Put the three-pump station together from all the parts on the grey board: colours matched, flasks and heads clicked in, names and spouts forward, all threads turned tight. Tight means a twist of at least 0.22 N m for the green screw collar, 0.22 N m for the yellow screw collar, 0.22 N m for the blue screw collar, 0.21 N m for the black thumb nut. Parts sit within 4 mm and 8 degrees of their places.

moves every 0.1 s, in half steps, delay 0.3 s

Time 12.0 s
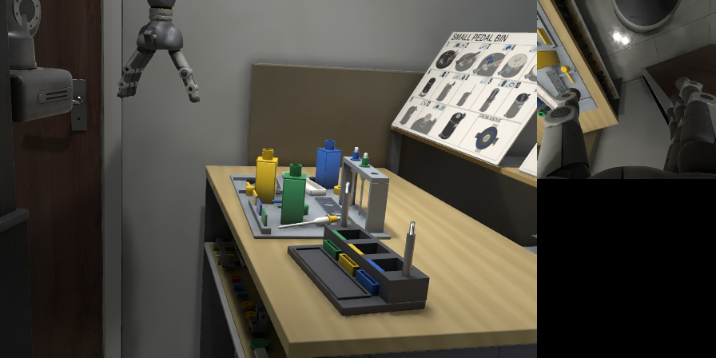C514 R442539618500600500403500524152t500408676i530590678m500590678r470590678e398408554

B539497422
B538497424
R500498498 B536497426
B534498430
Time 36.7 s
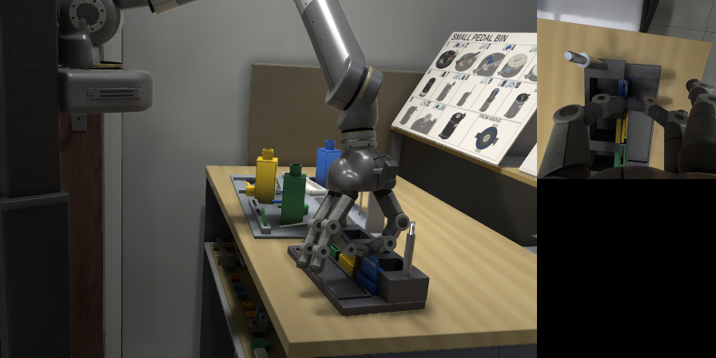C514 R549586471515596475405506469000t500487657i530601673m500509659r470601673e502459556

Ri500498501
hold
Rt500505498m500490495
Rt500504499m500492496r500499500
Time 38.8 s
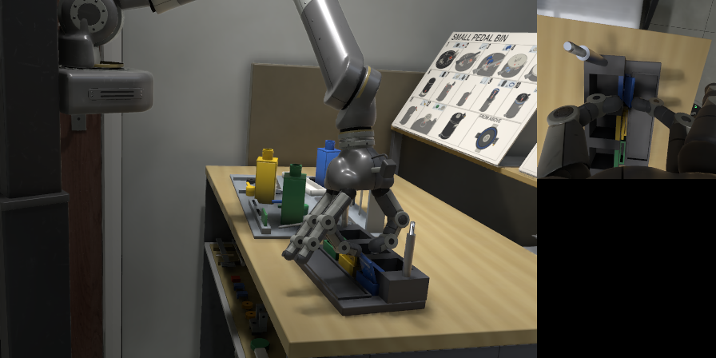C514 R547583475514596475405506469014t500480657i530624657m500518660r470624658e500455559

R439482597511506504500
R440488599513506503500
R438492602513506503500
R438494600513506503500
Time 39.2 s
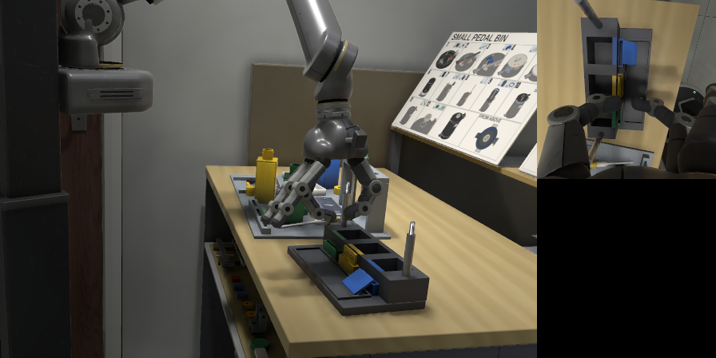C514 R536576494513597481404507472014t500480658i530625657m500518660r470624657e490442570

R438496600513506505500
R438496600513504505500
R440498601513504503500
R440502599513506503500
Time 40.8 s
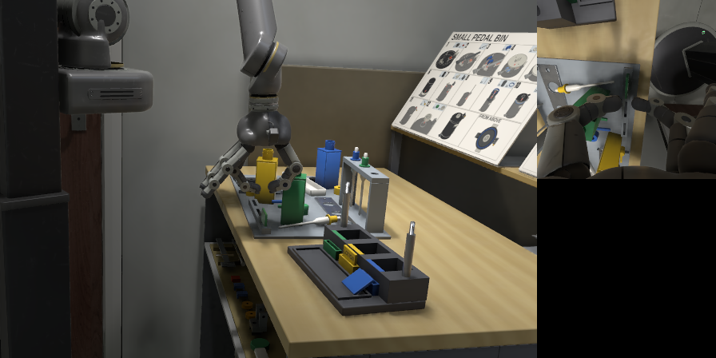C514 R505581544507600501402507483014t500480658i530625657m500518660r470624657e471429587

R502538500500500502500
R502540500e533528493
R500534500e525522492
R500522500
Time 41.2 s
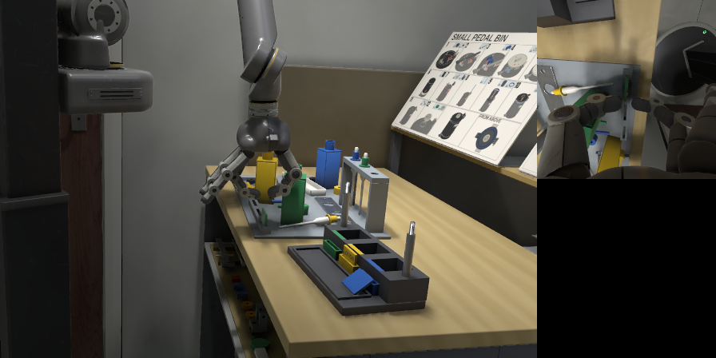C514 R505587544506600501402506483014t500480658i530625657m500518660r470624657e475433587

R500510500
R500504500
R500502500
hold
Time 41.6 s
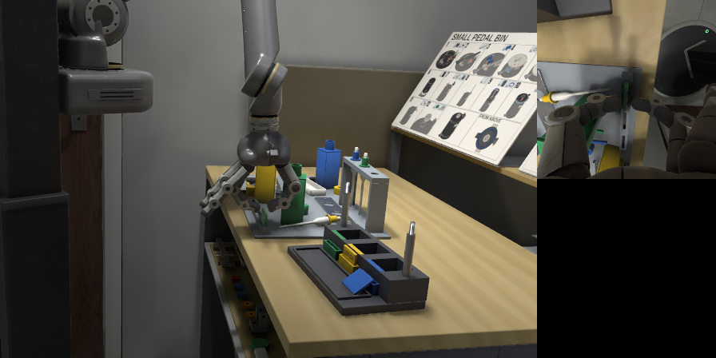C514 R505592544506600501402506483014t500480658i530625657m500518660r470624657e479437586

hold
Rt500504500m500496500
Rt500505500m500495500
Rm500495500
Rt500504500m500495500
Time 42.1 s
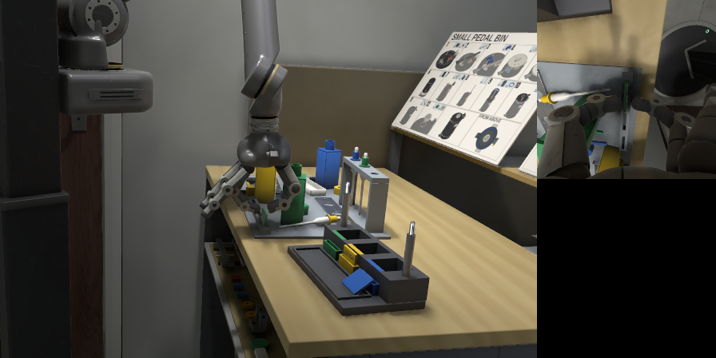C514 R505592544506600501402506483013t500481658i530625657m500517660r470624657e479437587

Rt500503500m500495500
Rt500503500m500495500
Rt500504500m500496500
Rt500504500
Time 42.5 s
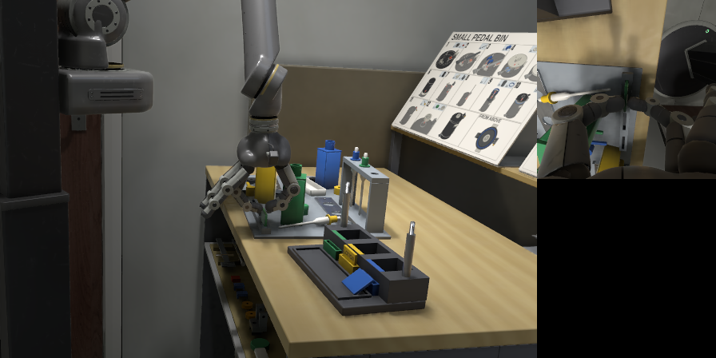C514 R505592544506600501402506483002t500486658i530625657m500511660r470624657e479437587

Rt500500499m500499500
Rt500501498i500498502m500495497r500498502
Rt500503497i500493506m500492495r500493506
Rt500505497i500493506m500491495r500493506
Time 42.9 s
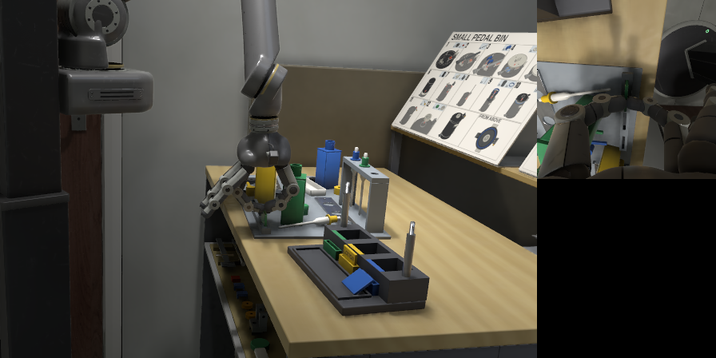C514 R505592544506600501402506483000t500488658i530625657m500509661r470624657e479437587

Ri500492506r500492506
R500498500i500492506r500492506
R500482500i500492506r500492506
R500462498500496500500i500492505r500492505
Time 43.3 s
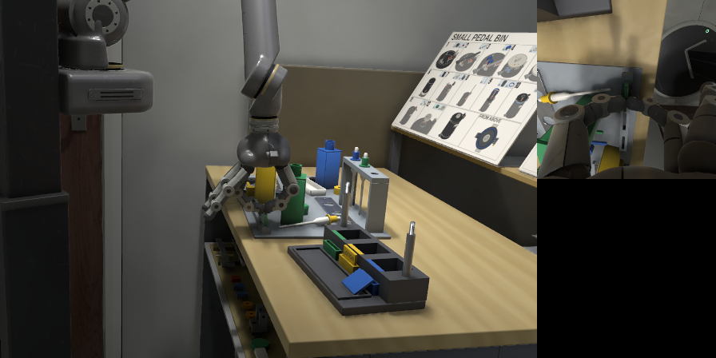C514 R505592544506600501402506483000t500487658i530617663m500508660r470617663e479437587

R508444488498472500500i500492505r500492505
R520438477496446501500i500492505r500492505
R530450469497428503500i500492505r500492505
R531470465495416503500i500492504r500492504
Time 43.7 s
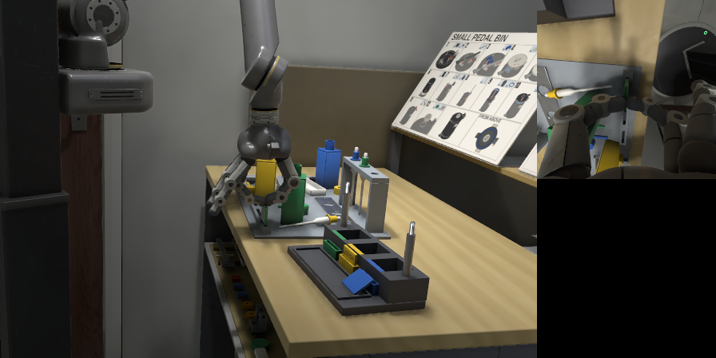C514 R506585543506600501404506474000t500487658i530607670m500508660r470607670e474431585

R533482464495412503500
R533488464497412503500
R533492464498412502500i500497501r500497501
R533494464498412502500
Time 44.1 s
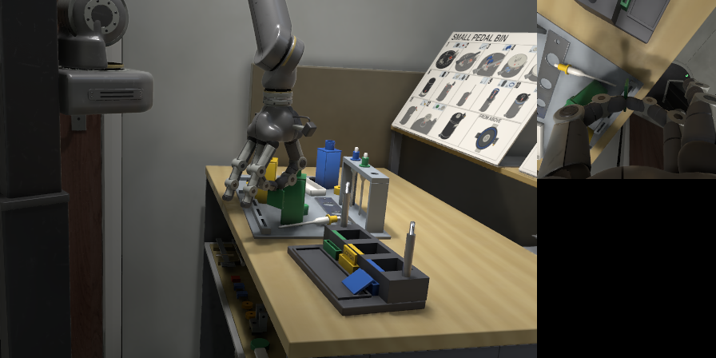C514 R513577536504600500436502423000t500487658i530598675m500508660r470598675e473426577

R533496464497414503500
R531498465497414503500
R531498465498412502500
R533498464501412504500
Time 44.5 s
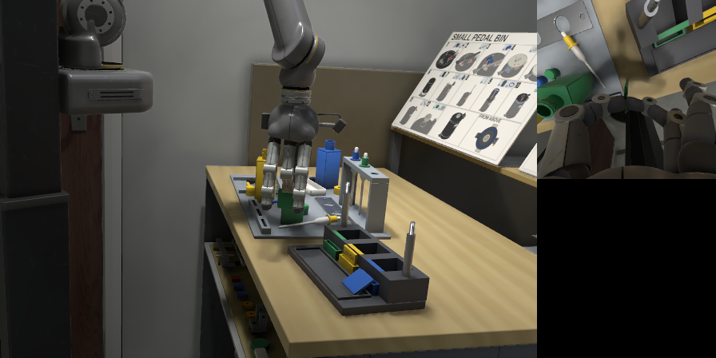C514 R520575528501600500498500400000t500487658i530595676m500508660r470595676e477425566

R533500464501412504500
R533502464501412504500
R531502465501412504500
R531504465500412502500
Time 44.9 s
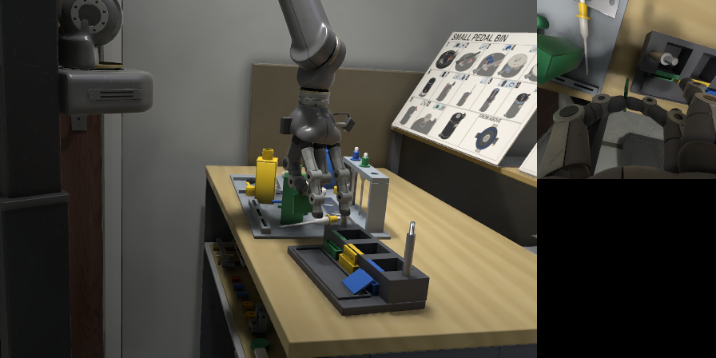C514 R527575520498600499562501421000t500487658i530595676m500508660r470595676e480427555

R531506465502412502500
R531510465503414503500
R528516469503424503500
R523520474503436503500
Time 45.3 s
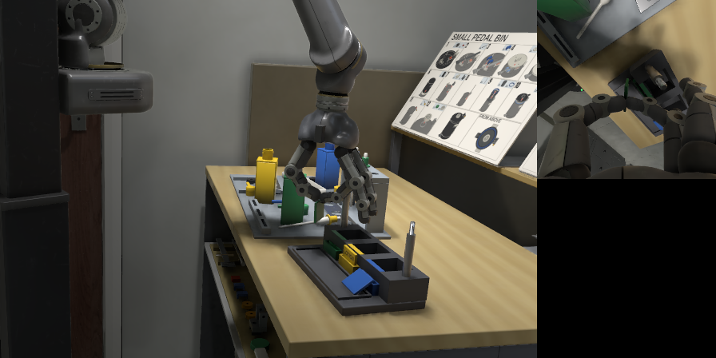C514 R534576512497600499597503478000t500487658i530595676m500508660r470595676e483429543

R515524484500458502500
R508526492500480500500
R502518498
R500508498
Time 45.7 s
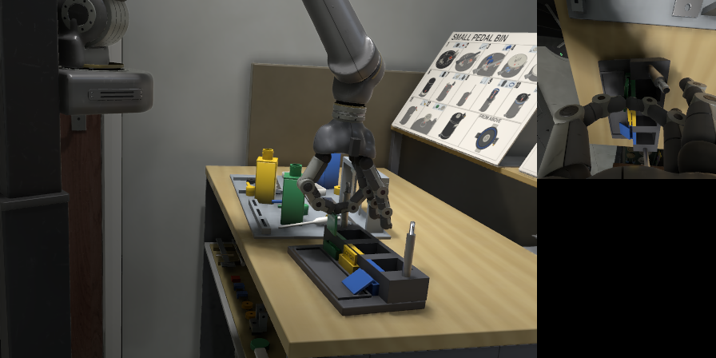C514 R539580506494600498597506525000t500487658i530595676m500508660r470595676e487435535

R498502500500500500500
hold
hold
R500500500
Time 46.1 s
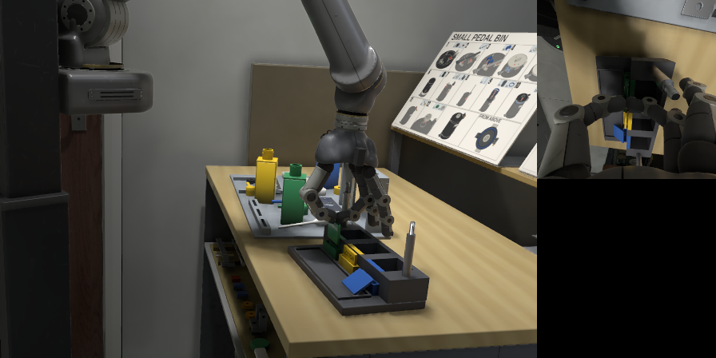C514 R539583506494600498596506528000t500487658i530595676m500508660r470595676e488436534

hold
R502502498507498505500
R503506495512498510500
R503510495512500508500
R502512498
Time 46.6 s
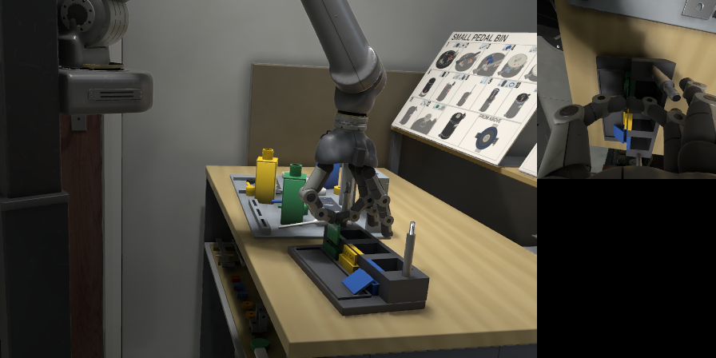C514 R539583506493600500595507529000t500487658i530595676m500508660r470595676e489437532

R500506500
R500502498
R500504498496500499500
R498508502491500498500
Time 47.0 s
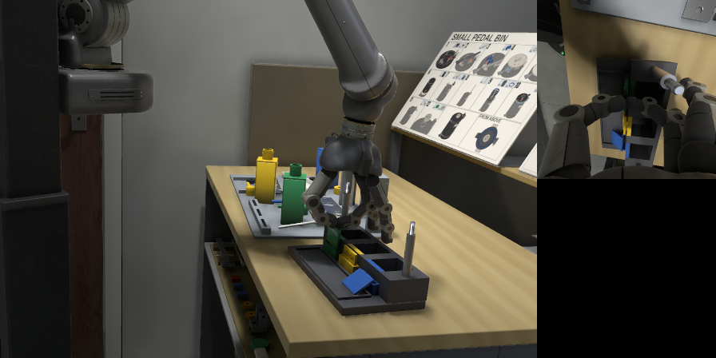C514 R540585505489599505595509529000t500487658i530595676m500508660r470595676e490440529

R498512509489500496500
R499514506489500496500
R498512502
R500510500
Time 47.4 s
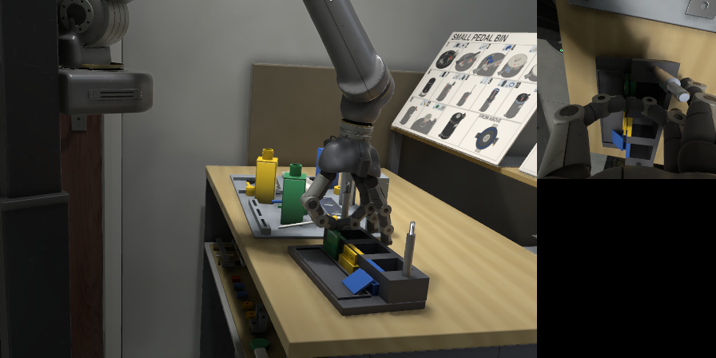C514 R540587506491600500595509529000t500487658i530595676m500508660r470595676e491440532

hold
hold
hold
Rt500504497m500493496
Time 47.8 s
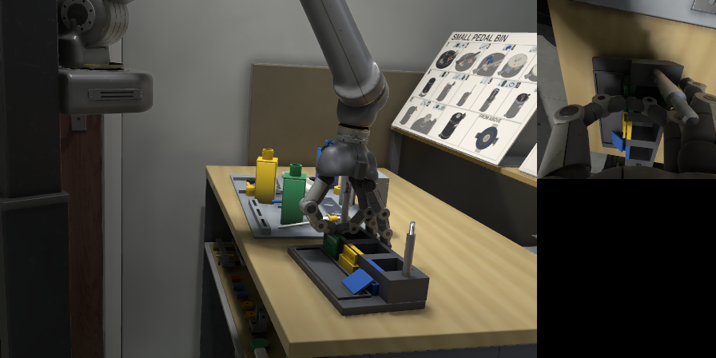C514 R539589506492600498595509529000t500487658i530595676m500508660r470595676e492441534

Rt500501499m500498499
Rt500499500m500501500
Rt500498500m500502500
Rt500492500i500511494m500509500r500511494
Rt500494500i500517491m500509500r500517491
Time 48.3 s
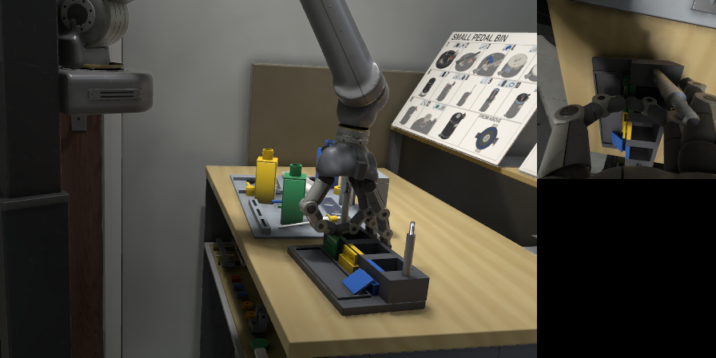C514 R539589506492600498595509529000t500487658i530595676m500508660r470595676e492441534

Ri500517490r500517490
Ri500515490r500515490
Ri500513491r500513490
Ri500510492r500510492
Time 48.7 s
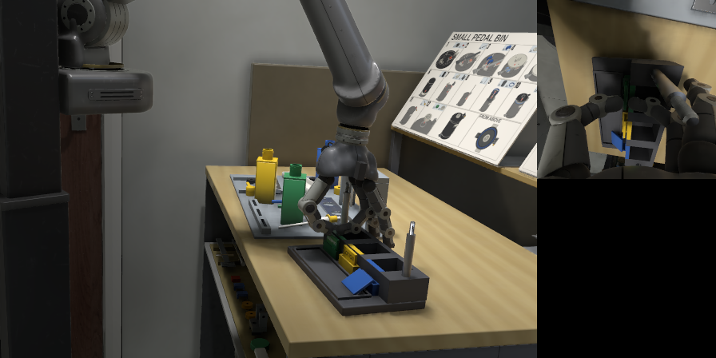C514 R539589506492600498595509529011t500481658i530608669m500516660r470607670e492441534

R498498500i500506495r500506495
R498484500
R500468500r500502499
R500464500
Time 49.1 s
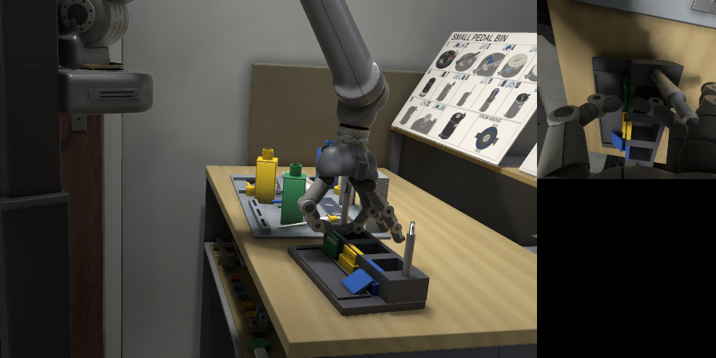C514 R539589506492600498595509529014t500480658i530622659m500518660r470622659e492441534

R500470500
hold
R500496500
hold
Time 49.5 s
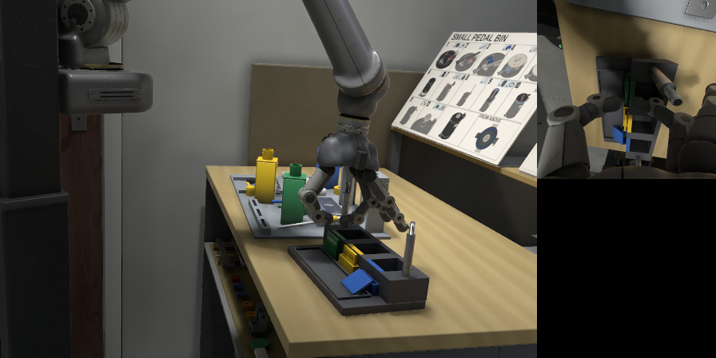C514 R539583506492600498595508529014t500480658i530625657m500518660r470625657e489437535

hold
Rt500498503m500503503
Rt500483514m500518513
Rt500459521m500544520
Rt500441516m500558515
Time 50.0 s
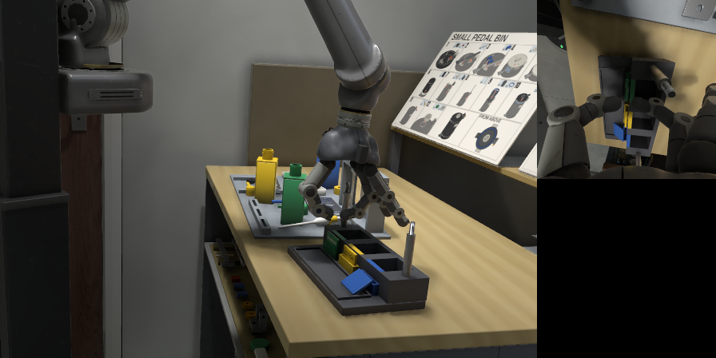C514 R539582506492600498595509529014t500480658i530625657m500518660r470625657e489437535

Rt500447505m500551503
Rt500467498m500531497
Rt500482496
hold
